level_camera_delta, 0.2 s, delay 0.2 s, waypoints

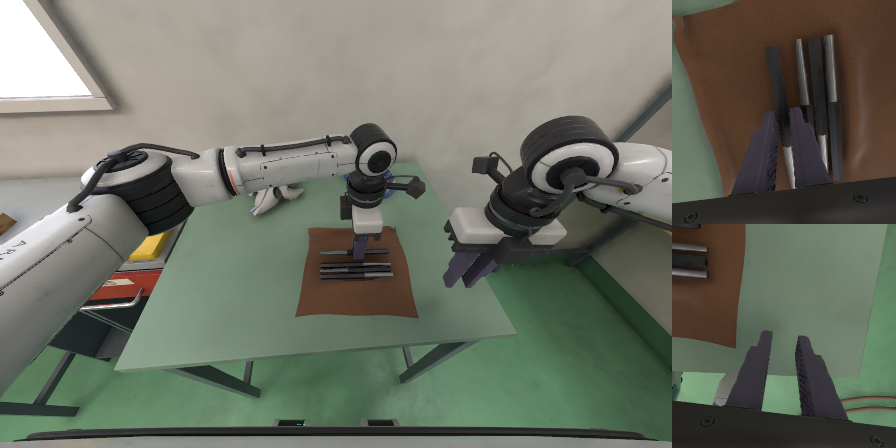R 230 381 203, 0 100 0, 100 0 -2, 25. L 53 435 307, 0 100 0, 4 0 -100, 14. Base. Head 0 48. Camera 1316, 0 74 67, 100 0 0

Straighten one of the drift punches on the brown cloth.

R500500500500500500500 L502490475498499500486 B500500500
